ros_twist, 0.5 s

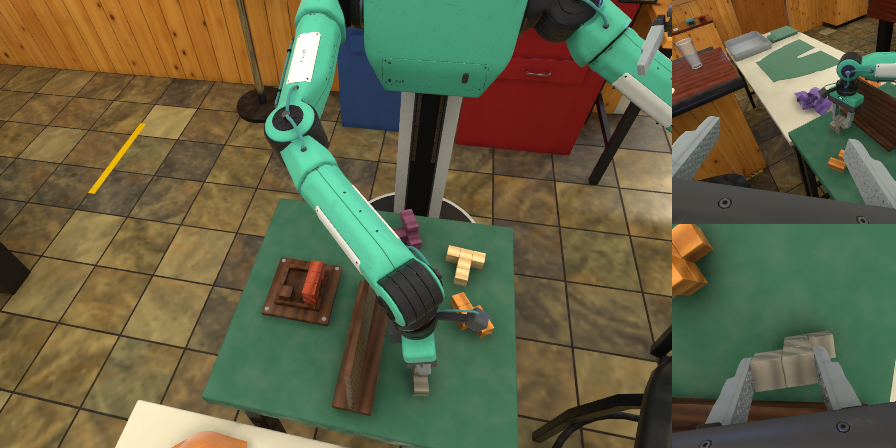R 744 52 973, -3 17 -98, 98 19 0, 50. L 447 346 1365, 88 -34 -34, -46 -81 -36, 110. Base. Camera 1068 16 1723, -60 -18 -78, -22 97 -6

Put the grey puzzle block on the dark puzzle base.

right_twist: {linear: {x: 0.001, y: -0.002, z: 0.184}, angular: {x: 0.01, y: 0.00, z: -0.45}}
right_gripper: {position: 0.040}
left_twist: {linear: {x: 0.000, y: 0.000, z: 0.000}, angular: {x: 0.00, y: 0.00, z: 0.00}}
left_gripper: {position: 0.110}
cmd_vel: {linear: {x: 0.000, y: 0.000}, angular: {z: 0.000}}
